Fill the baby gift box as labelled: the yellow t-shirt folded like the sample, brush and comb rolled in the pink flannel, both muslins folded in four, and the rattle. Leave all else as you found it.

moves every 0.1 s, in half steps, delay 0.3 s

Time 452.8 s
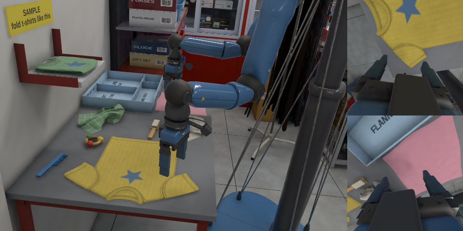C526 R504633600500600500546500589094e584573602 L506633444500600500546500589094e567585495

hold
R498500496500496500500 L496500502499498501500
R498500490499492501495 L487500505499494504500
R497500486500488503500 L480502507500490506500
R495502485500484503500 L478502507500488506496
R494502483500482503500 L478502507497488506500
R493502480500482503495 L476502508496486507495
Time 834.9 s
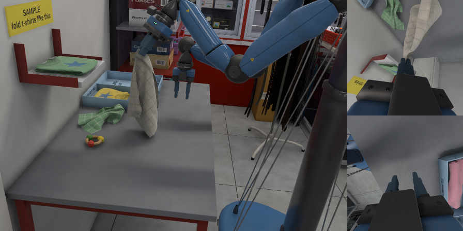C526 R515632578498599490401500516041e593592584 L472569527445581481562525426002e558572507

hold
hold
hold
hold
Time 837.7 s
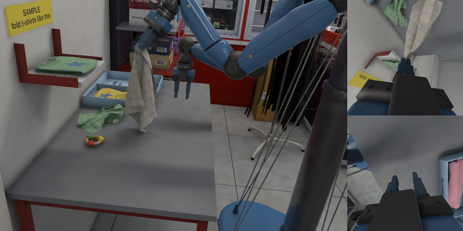C526 R515632578498599490401500516041e593592584 L471566528443579479563526427002e557570509

hold
hold
hold
hold
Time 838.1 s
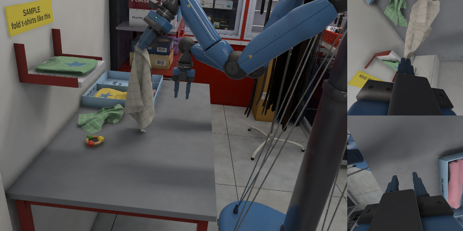C526 R515632578498599490401500516041e593592584 L471566528443579479563526427002e557570509

hold
hold
hold
hold
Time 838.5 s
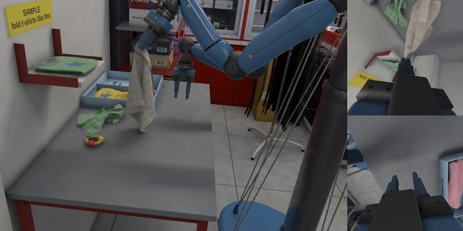C526 R515632578498599490401500516041e593592584 L471566528443579479563526427002e557570509

hold
hold
hold
hold
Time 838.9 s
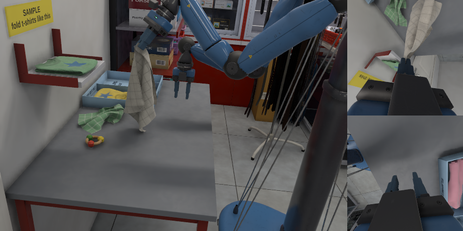C526 R515632578498599490401500516041e593592584 L471566528443579479563526427002e557570509

hold
hold
hold
hold
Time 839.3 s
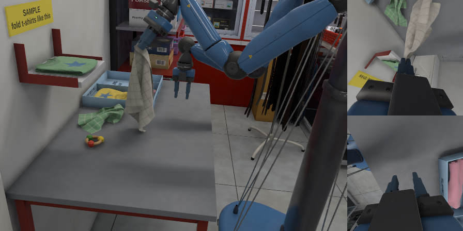C526 R515632578498599490401500516041e593592584 L471566528443579479563526427002e557570509

hold
hold
hold
hold
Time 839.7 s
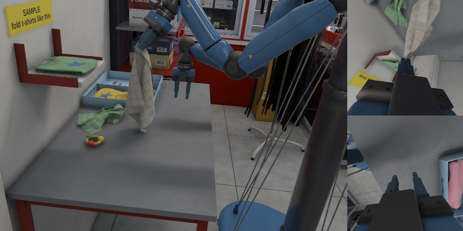C526 R515632578498599490401500516041e593592584 L471566528443579479563526427002e557570509

hold
hold
hold
hold
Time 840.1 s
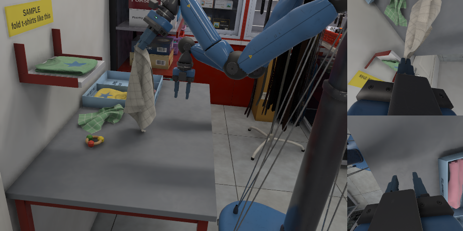C526 R515632578498599490401500516041e593592584 L471566528443579479563526427002e557570509

hold
hold
hold
hold
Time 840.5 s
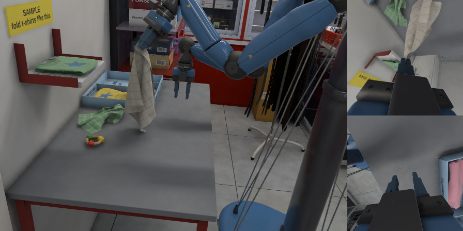C526 R515632578498599490401500516041e593592584 L471566528443579479563526427002e557570509

hold
hold
hold
hold
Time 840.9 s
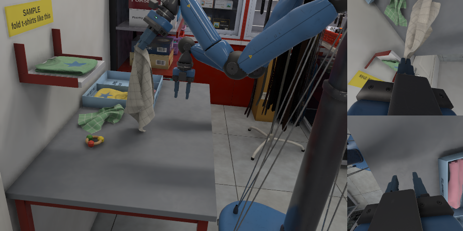C526 R515632578498599490401500516041e593592584 L471566528443579479563526427002e557570509

hold
hold
hold
L502508486501500499500
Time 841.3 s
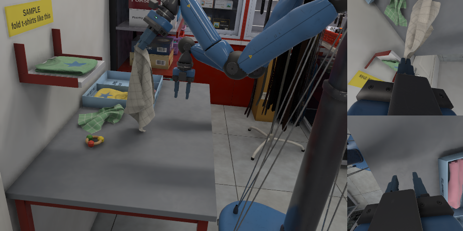C526 R515632578498599490401500516041e593592584 L471566528443579479563526427002e557570509

L504518471503498497500
L507524460503498494500
L508526456504498493500
L509532451504498493500
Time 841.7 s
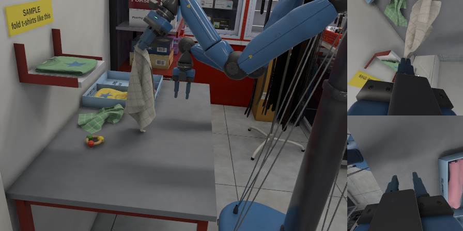C526 R515632578498599490401500516041e593592584 L471567526443580479563526427002e558572507

L509534449504498493500
L510536447504498490500
L512536448504498490500
L512540448504498493500
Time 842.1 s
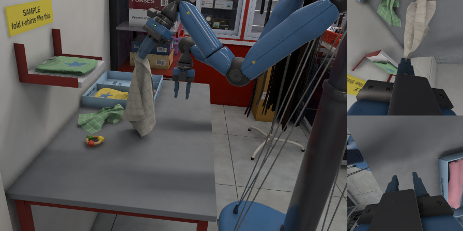C526 R515632578498599490401500516041e593592584 L472573518447583480565525428002e559575502

L513546447504498493500
L514550446504498490500
L516556444505498488500
L517560443505498488500
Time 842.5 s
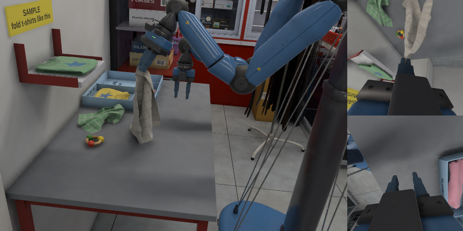C526 R515632578498599490401500516041e593592584 L475583504454587483568522430002e563580493

L519560444504498490500
L519562444504496490500
L519564444505496488500
L517560445505498488500
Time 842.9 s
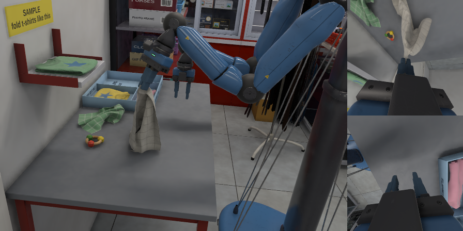C526 R515632578498599490401500516041e593592584 L478596492462591485571519432002e568585485

L516556447504498490500
L517556448504496490500
L517556451504496490500
L515554451504496490500
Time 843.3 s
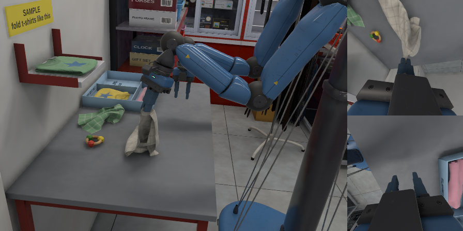C526 R515632578498599490401500516041e593592584 L482609479470595488574515434002e573587479

L515554451505496488500
L516554453505496488500
L516552453504496490500
L515550454504496490500
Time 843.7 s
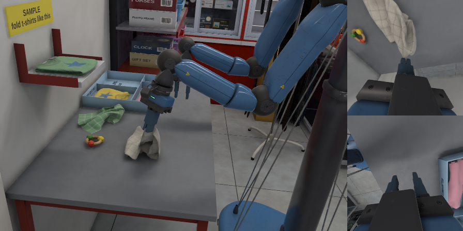C526 R515632578498599490401500516041e593592584 L485621470477597490576512436002e575588476

L515546457504496490500
L514540458502496491500
L512536460502496491500
L514534461504498493500
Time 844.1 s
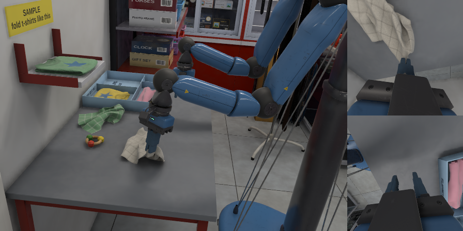C526 R515632578498599490401500516041e593592584 L489633459486599493579507439002e575588472

L514530461504498493500
L511528461503496494500
L511526461503496494500
L511524464503498494500
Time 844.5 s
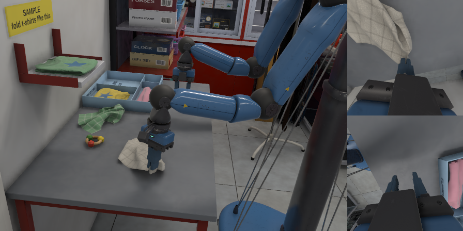C526 R515632578498599490401500516041e593592584 L492641450493600496581503441002e574588469

L510520468504498496500
L507516474503498497500
L506512481
L504506490501500499500
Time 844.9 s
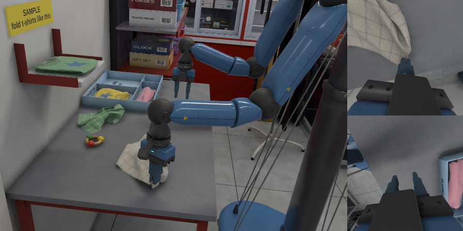C526 R515632578498599490401500516041e593592584 L494648441498600499582501443002e572586464

hold
L500500500
hold
hold
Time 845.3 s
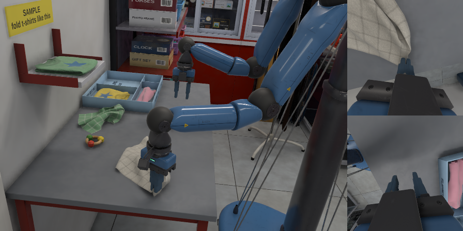C526 R515632578498599490401500516041e593592584 L495651437499600500582501443002e571585463

hold
R492500479499500501500
R483502460496502502500
R475502447496504502500
R470502438496504502500
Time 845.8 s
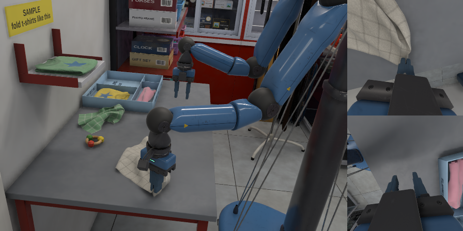C526 R515632578498599490401500516041e593592584 L495651437500600500582501443002e571585463

R468502431493504502500
R467502427493504502497
R465502425493504502500
R464502424493504502500
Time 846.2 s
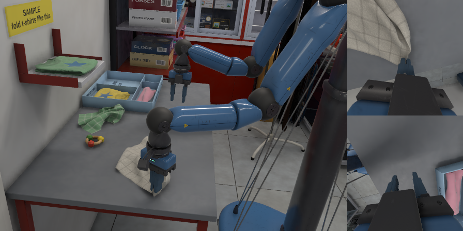C526 R510633567497599487402500519041e589591581 L495651437499600500582501443002e571585463

R465502425493504502500
R467502429492504503500
R467504435492504503500
R470506441493504502500
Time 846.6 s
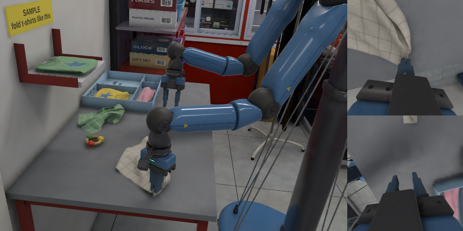C526 R502633550496598482402500522038e582587576 L495651437499600500582501443002e571585463

R473506446493504502500
R475508450493504502500
R475514453493502502500
R474518455492502503500
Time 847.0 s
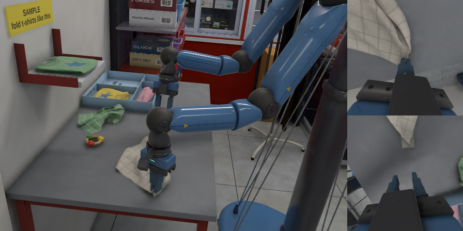C526 R494635534494597477403500525038e573582570 L495651437500600500582501443002e571585463

R474520455493504505500
R477520457494504503500
R480522463493502502500
R481522467494502503500
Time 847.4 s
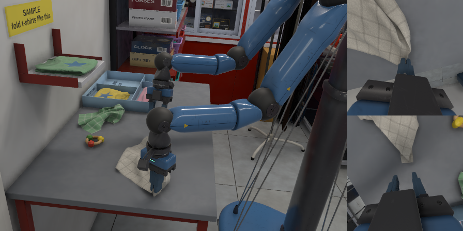C526 R488638524493596472404500527038e568578566 L495651437499600500582501443002e571585463

R486522474496502502500
R491520481
R494520486
R495520490
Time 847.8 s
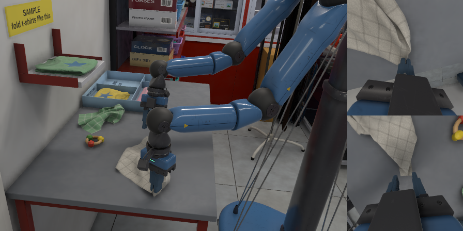C526 R483643516490594469404500529038e563573562 L495651437499600500582501443002e571585463

R498520493
R498520493
R498518496
R499514499
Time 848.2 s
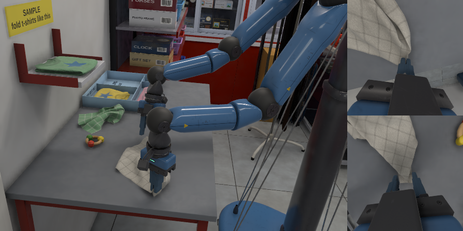C526 R482648512490594468404500529038e558567559 L495651437500600500582501443002e571585463

R501512499
R500508500
hold
R501502501500500500497
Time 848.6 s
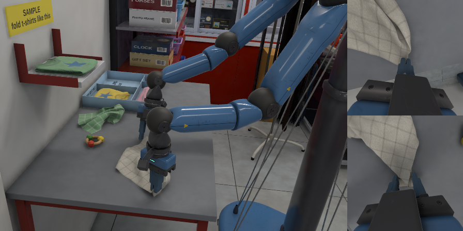C526 R482652511490594468404500529038e554563557 L495651437500600500582501443002e571585463

hold
R501502501500500500495
R500502500
hold
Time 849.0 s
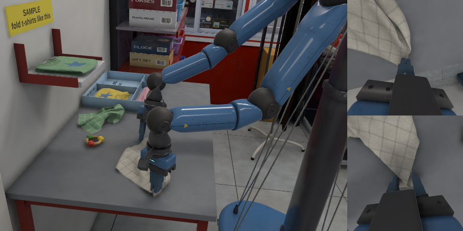C526 R481653511490594467404500530038e553561557 L495651437499600500582501443002e571585463

hold
hold
R503502500500500500496
hold
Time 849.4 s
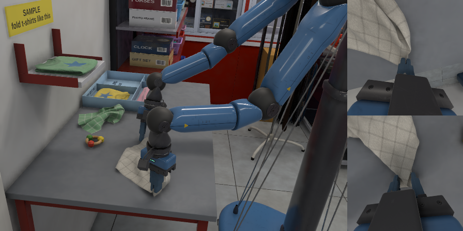C526 R481653511490594467404500530033e553560557 L495651437499600500582501443002e571585463

hold
hold
R501502501500500500495
hold
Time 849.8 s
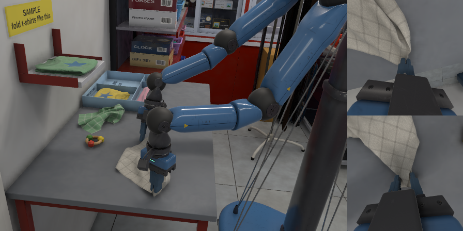C526 R481653511490594467404500530029e553561557 L495651437499600500582501443002e571585463

hold
R500502500
R500502500500500500494
hold
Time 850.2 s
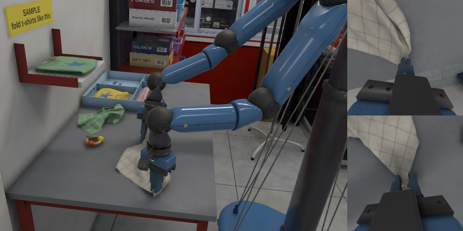C526 R481653511489594467404500530024e553562557 L495651437499600500582501443002e571585463

hold
hold
R501502501501500499494
hold
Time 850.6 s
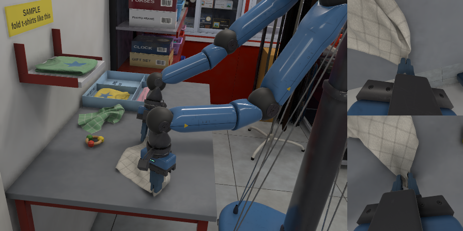C526 R481653511489594467404499530019e553561557 L495651437499600500582501443002e571585463

hold
hold
R501502501500500500493
R501502501500500500493
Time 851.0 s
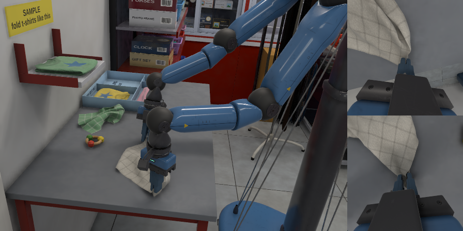C526 R481653511490594468404500530013e552560557 L495651437499600500582501443002e571585463

hold
hold
hold
hold
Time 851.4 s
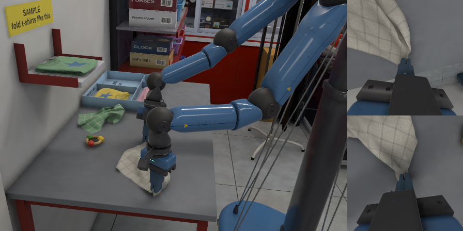C526 R481653511489594468404499530004e553560557 L495651437499600500582501443002e571585463

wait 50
R501494501 L500492503
R504484504501500501500 L502482504501500501500
R506474505502500504495 L503476506502500504500
R507470507503500506500 L505474507503500506500
R507466507504500504500 L505472507504500504500
R509464508504500504500 L503470508504500504500
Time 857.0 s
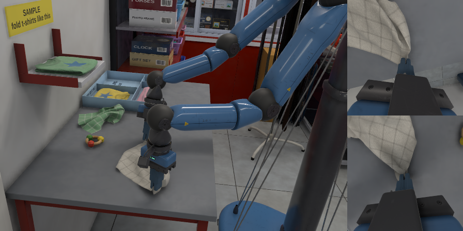C526 R482650512488594469404498530003e558568559 L495647438498600501582502443002e572586463

R509464508505500507500 L503468511503500506500
R509464511505500507500 L506466511503500506500
R509460514506502508500 L506462514505500507500
R512456516508502510500 L509460517508500510500
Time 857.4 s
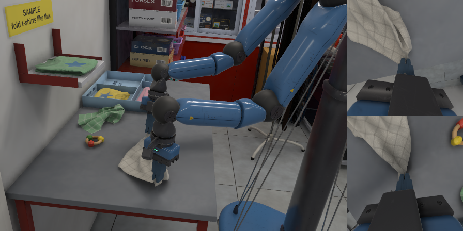C526 R483643513485595471405494530003e564573560 L496642440494600504582507443002e574587464

R515452519508500512500 L512456519509500511500
R517448523508500515500 L514450523510500512500
R520446526509500517500 L517448526510500512500
R521446527511502518500 L518448527512500514500
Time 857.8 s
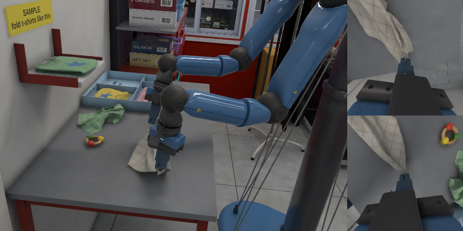C526 R486634516478595476406486530003e571579563 L498633443488599508581515444002e578589465

R520448529511502518500 L518450527512500514500
R518450527509500517500 L518452527509500514500
R520454526509500517500 L518454527508500512500
R518458525508502515500 L517460526508500512500
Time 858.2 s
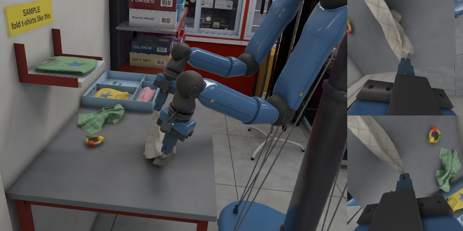C526 R490622522465592483409471529003e580585565 L501621449478596516579527446002e584591466

R518464525506502511500 L517464523506500511500
R518466525506500508500 L517468523503498508500
R518468522506500508500 L517468523503498508500
R518470522505502510500 L518470525502498510500
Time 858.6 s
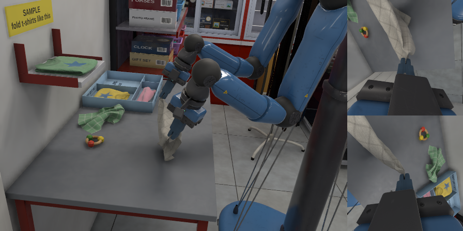C526 R495611529454588489414458527003e588589568 L506611455467592521576539448002e591593469

R520472523505502510500 L517470523502498510500
R520474523505500507500 L518472522502498510500
R517476520505500507500 L515476519502498507500
R514478518505502507500 L514480518502500507500
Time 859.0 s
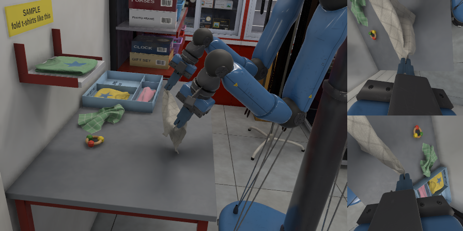C526 R498604533448585493417452526003e592590570 L509605460461590522574544450002e595594470

R512482514503502506500 L512484514500500506500
R509488511502500504500 L509488511500500503500
R506494505 L505492507501500501500
hold
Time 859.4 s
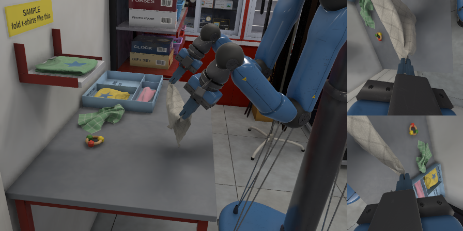C526 R502599538444583496419447525003e596592572 L513600464456587522572549451002e599595472

hold
hold
hold
hold
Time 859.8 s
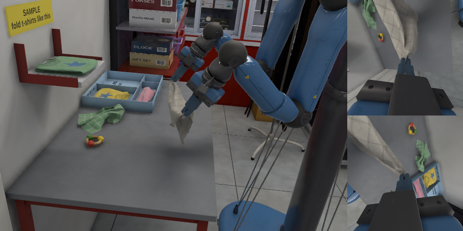C526 R503598539443582496420445525003e597592572 L514598465455586523571550451002e601595473

hold
hold
hold
hold
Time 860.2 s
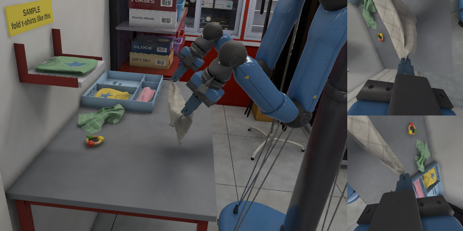C526 R503598539443582496420445525003e597592572 L514598465455586523571550451002e601595473

hold
R497490500 L497490500499498504500
R493478502500500503500 L494480500499498507500
R493470502502500504500 L492472500500498508500
R492468500502500504500 L490468499502496510500
